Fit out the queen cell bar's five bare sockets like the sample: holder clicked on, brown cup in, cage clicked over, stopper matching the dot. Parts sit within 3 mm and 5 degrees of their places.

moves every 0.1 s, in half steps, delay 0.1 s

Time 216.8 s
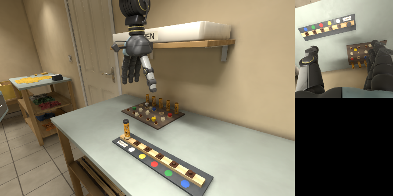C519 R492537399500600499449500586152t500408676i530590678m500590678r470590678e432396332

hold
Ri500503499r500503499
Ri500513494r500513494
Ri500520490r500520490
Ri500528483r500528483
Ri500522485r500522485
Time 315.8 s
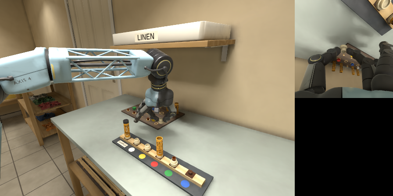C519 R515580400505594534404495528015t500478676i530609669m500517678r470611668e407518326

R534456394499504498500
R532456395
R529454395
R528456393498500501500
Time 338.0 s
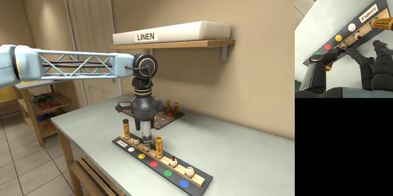C519 R496587374500600500493500600008t500482676i530595677m500513678r470598675e392515324

hold
hold
hold
R500502500
R501504497
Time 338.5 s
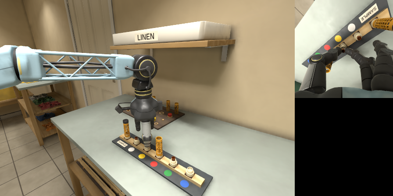C519 R496588374500600500493501600008t500482676i530595677m500513678r470598675e393515324

R501508497
R500510500
R500510500
R500506500
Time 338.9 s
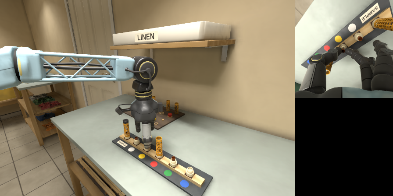C519 R496590374500600499493501600008t500482676i530595677m500513678r470598675e393515324

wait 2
R500500500500498500500t500503499m500495498
R500500500500494500500t500501500m500499500
Rt500499500m500501500
Rt500499500
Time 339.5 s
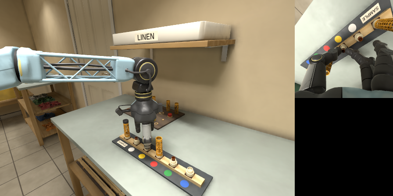C519 R496590374500600500490500600009t500481676i530595677m500514679r470598675e393515324

Rt500499500m500501500
R500498500t500498500
R498484501t500494500i500502499m500505500r500502499
R497468507t500491500i500516491m500511500r500514492
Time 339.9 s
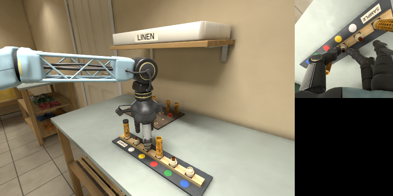C519 R496590374500600500490500599012t500479676i530595677m500515679r470598675e393515324

R488460529500498500500t500489500i500520488m500513500r500516490
R475466557498496501500t500491500i500520488m500511500r500515490
R462478585498486501500t500495500i500514490r500513490
R456488598500474500500i500510492r500511491
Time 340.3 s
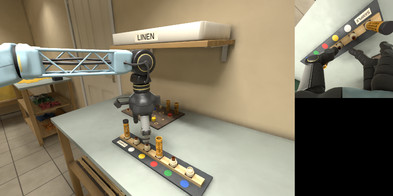C519 R493582382500600499488501599036t500469676i530616664m500528679r470614666e393515326

R454498604500468500500i500506495r500509493
R452502606500466500500i500505496
R450508607501466502500i500505496
R449512605501466502500i500504496
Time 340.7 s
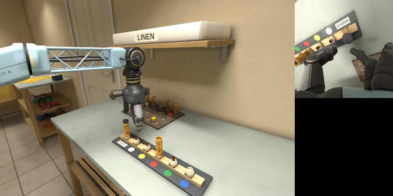C519 R484582403500600498466502594038t500468676i530622660m500530679r470625657e395516330

R451518604503466501500
R450520602502466499500
R449524600502466499500i500504496
R449530600501466502500
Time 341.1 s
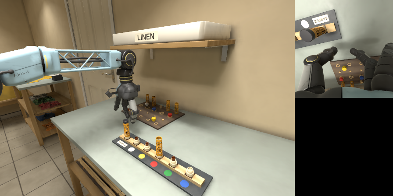C519 R473585423501600499445501583039t500468676i530621660m500530679r470625657e399517337

R449536598501468502500
R452538598501474502500
R453538600502484499500e517518556
R461536602
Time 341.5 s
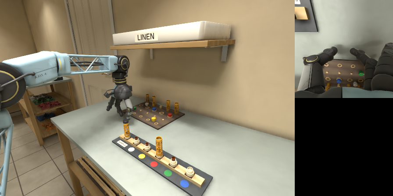C519 R463592444500600499429501571039t500468676i530621660m500530679r470625657e404521348

R476522606
R498504606
R517484599
R527474585
